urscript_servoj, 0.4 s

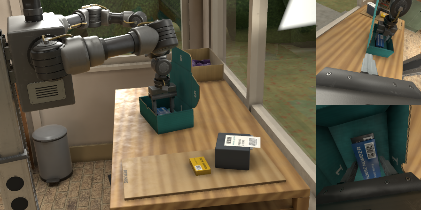R joints 95 -5 -115 82 -66 8 86, 511 6 38, 0 0 -100, -100 -1 0, 65. L joints 91 49 -98 80 -45 46 48, 597 244 182, 1 -82 -57, -100 -1 0, 0. Torso joints 789. Base. Camera 5 -1458 697, 29 88 -37, 94 -33 -6
servoj([1.6549, -0.0792, -1.9991, 1.4261, -1.1551, 0.1454, 1.5048]) # right
rq_move(104) # right
servoj([1.5807, 0.8631, -1.7082, 1.4005, -0.7885, 0.7983, 0.8363]) # left
rq_move(255) # left
set_torso([0.789])
set_base([0.000, 0.000, 0.0000])

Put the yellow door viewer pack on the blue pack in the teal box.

servoj([1.7782, -0.0179, -1.9244, 1.5221, -1.2272, 0.2256, 1.5032]) # right
servoj([1.5812, 0.8636, -1.7071, 1.4026, -0.7885, 0.7969, 0.8379]) # left
set_base([0.000, 0.000, 0.0004])
